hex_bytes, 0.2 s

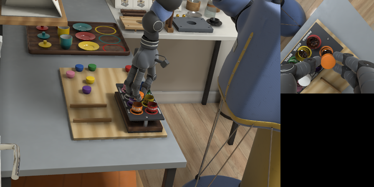R 107 812 1437, -4 100 -5, -60 -7 -80, 25, tips 0 -25 176, 15 23 178, -15 23 177. Base. Camera 960, 7 49 87, 99 -13 0

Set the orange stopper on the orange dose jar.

80E7F3892800800800EEF800800800800800800800800800800800800
